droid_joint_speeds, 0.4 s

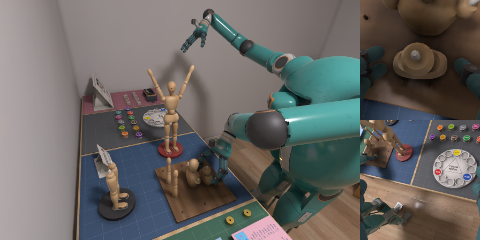R joints 41 91 5 67 123 -99 60, 443 -500 419, 43 61 -67, 61 -74 -28, 126, tips 0 -75 146, 12 74 147, -12 74 147. L joints 92 28 -101 110 -127 96 46, 425 86 38, 49 36 -79, 48 -87 -10, 83, tips 0 51 145, 12 -49 146, -12 -49 146. Torso joints 481. Base. Camera 580 623 584, -6 -87 -49, -100 5 4

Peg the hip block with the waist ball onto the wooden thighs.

[0.00, 0.00, 0.00, 0.00, 0.00, 0.00, 0.00, 0.00, 0.000, 0.000, 0.000, 0.000, 0.000, 0.000, 0.000, 0.000, 0.000, -0.03, -0.02, -0.01, -0.03, -0.02, -0.01, 0.01, 0.36, 0.000, -0.008, 0.000, 0.000, 0.007, 0.001, 0.000, 0.007, 0.000, 0.000, 0.000, 0.000, 0.000]
